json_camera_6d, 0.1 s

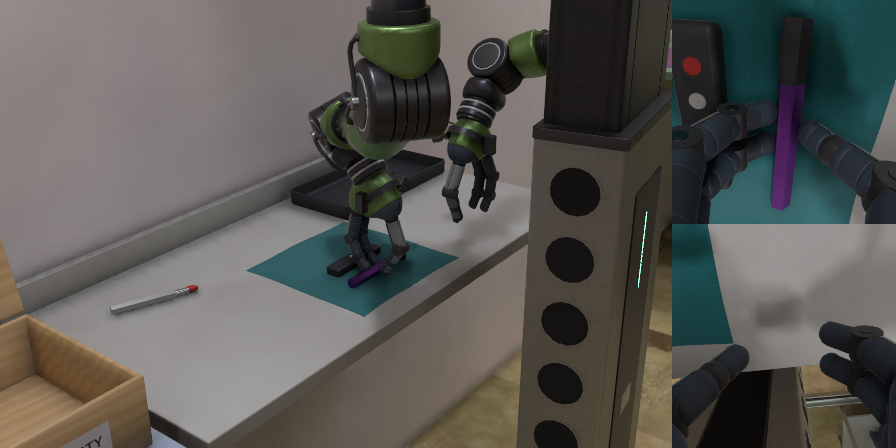R 223 -29 1492, 4 92 40, 66 -32 68, 46, tips 0 -32 146, 12 31 146, -12 31 146. L 66 64 1421, 4 92 40, 75 24 -62, 13, tips 0 17 145, 12 -13 146, -12 -12 146. Base. Camera 642, -3 -92 -40
{"right": {"position": [0.223, -0.029, 1.492], "rotation": [-0.747, -0.238, 0.621, 0.664, -0.318, 0.677], "gripper": 0.046, "thumb": [0.000, -0.032, 0.146], "index": [0.012, 0.031, 0.146], "middle": [-0.012, 0.031, 0.146]}, "left": {"position": [0.066, 0.064, 1.421], "rotation": [0.661, -0.322, 0.678, 0.750, 0.235, -0.618], "gripper": 0.013, "thumb": [0.000, 0.017, 0.145], "index": [0.012, -0.013, 0.146], "middle": [-0.012, -0.012, 0.146]}, "base": [0.000, 0.000, 0.000]}

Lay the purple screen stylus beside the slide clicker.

{"right": {"position": [0.223, -0.029, 1.492], "rotation": [-0.747, -0.239, 0.621, 0.664, -0.317, 0.677], "gripper": 0.046, "thumb": [0.000, -0.032, 0.146], "index": [0.012, 0.031, 0.146], "middle": [-0.012, 0.031, 0.146]}, "left": {"position": [0.067, 0.065, 1.422], "rotation": [0.661, -0.322, 0.678, 0.750, 0.236, -0.619], "gripper": 0.000, "thumb": [0.000, 0.015, 0.145], "index": [0.012, -0.012, 0.146], "middle": [-0.012, -0.010, 0.146]}, "base": [0.000, 0.000, 0.000]}
